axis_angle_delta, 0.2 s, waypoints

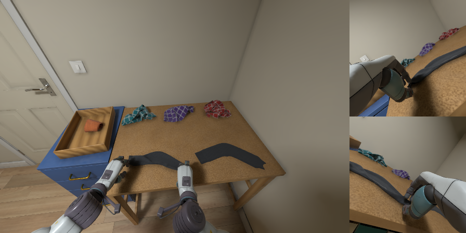R 472 -83 843, 50 -10 -86, 84 -16 51, 22, tips 21 37 153, 30 79 155, 6 79 154. L 527 220 842, 50 -10 -86, -84 17 -51, 19, tips 21 -38 153, 30 -78 154, 6 -78 154. Base. Head -6 41. Camera 167 -8 1505, 75 -8 -66, -10 -99 0

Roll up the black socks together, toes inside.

right position: -0.7 -0.1 0.3; rotation: 0.10 0.95 0.29 5.2; gripper: 2.7; thumb: 0.0 -0.2 0.0; index: 0.0 0.1 0.0; middle: 0.0 0.2 0.0
left position: -0.7 0.4 0.3; rotation: 0.20 0.96 -0.20 5.1; gripper: 2.4; thumb: 0.0 0.1 0.0; index: 0.0 -0.2 0.0; middle: 0.0 -0.1 0.0
base: 0.0 0.0 0.0
